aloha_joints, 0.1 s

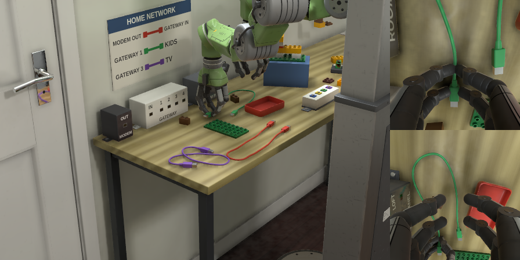R joints -8 -40 79 53 143 113 -39, 410 -152 101, -1 0 -100, -98 -17 1, 24, tips 18 -20 147, 18 20 147, -18 20 147, -18 -20 146. L joints -27 -10 41 54 33 -104 67, 431 16 16, 0 0 -100, -99 -12 0, 0, tips 18 6 147, 18 -6 147, -18 -12 146, -18 11 146. Torso joints 809. Base. Camera -725 1356 756, 62 -67 -42, -74 -67 -2
[-0.475, -0.166, 0.724, 0.943, 0.571, -1.810, 1.165, 0.00, 0.018, 0.006, 0.147, 0.018, -0.006, 0.147, -0.018, -0.012, 0.146, -0.018, 0.011, 0.146, -0.140, -0.696, 1.382, 0.922, 2.496, 1.970, -0.680, 0.19, 0.018, -0.020, 0.147, 0.018, 0.020, 0.147, -0.018, 0.020, 0.147, -0.018, -0.020, 0.146, 0.809, 0.000, 0.000, 0.000]

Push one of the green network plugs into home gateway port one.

[-0.460, -0.197, 0.769, 0.972, 0.600, -1.870, 1.152, 0.00, 0.018, -0.030, 0.121, 0.018, 0.040, 0.107, -0.018, 0.033, 0.111, -0.018, -0.034, 0.110, -0.140, -0.697, 1.382, 0.923, 2.496, 1.970, -0.680, 0.19, 0.018, -0.020, 0.147, 0.018, 0.020, 0.147, -0.018, 0.021, 0.147, -0.018, -0.021, 0.146, 0.809, 0.000, 0.000, 0.000]
